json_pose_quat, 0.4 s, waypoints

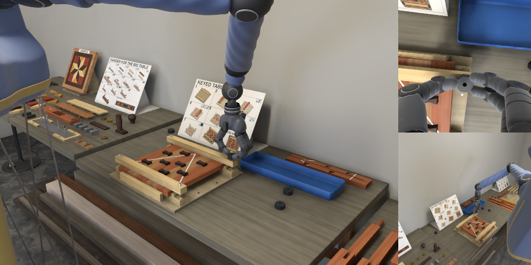R 512 -674 93, 2 -1 -100, -39 -92 0, 23, tips 0 -25 158, 15 19 159, -15 23 160. Base. Camera -776 -993 724, 88 31 -37, 32 -95 -2
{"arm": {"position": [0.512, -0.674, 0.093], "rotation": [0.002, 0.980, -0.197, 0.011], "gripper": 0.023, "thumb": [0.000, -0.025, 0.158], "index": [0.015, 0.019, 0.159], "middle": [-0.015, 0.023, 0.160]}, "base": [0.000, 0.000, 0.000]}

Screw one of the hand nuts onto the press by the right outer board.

{"arm": {"position": [0.511, -0.672, 0.091], "rotation": [-0.001, 0.833, -0.553, 0.002], "gripper": 0.008, "thumb": [0.000, -0.011, 0.151], "index": [0.015, 0.008, 0.154], "middle": [-0.015, 0.008, 0.153]}, "base": [0.000, 0.000, 0.001]}
